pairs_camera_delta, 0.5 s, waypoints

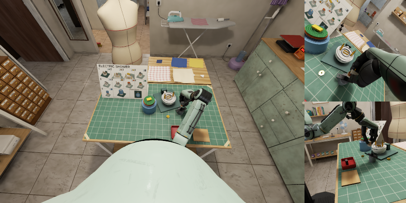R 231 13 889, 1 59 81, -16 -80 58, 11, tips 20 39 148, 31 68 150, 9 69 150, -13 51 68. Camera 1750, 0 -58 -81

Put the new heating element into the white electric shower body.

position x=-81 y=-102 z=+43 rotation rx=+0.1 ry=-5.1 rz=-6.7 grip=-11 thumb thumb_x=+2 thumb_y=+17 thumb_z=-5 index index_x=-2 index_y=-9 index_z=-4 middle middle_x=-1 middle_y=-8 middle_z=-4 ring ring_x=+0 ring_y=+0 ring_z=+0
